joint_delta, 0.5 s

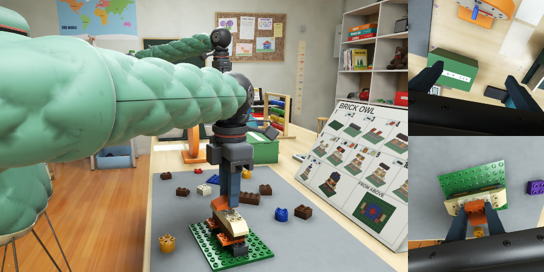R joints 128 69 -122 121 -78 87 43, 629 -396 111, -1 0 -100, 8 -100 0, 30. L joints 117 43 -99 89 -71 100 -134, 824 251 294, 0 0 -100, 0 100 0, 110. Torso joints 455. Camera 446 -894 358, 25 94 -22, 97 -26 -1

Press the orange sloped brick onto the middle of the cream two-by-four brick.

R499501500501499499502470
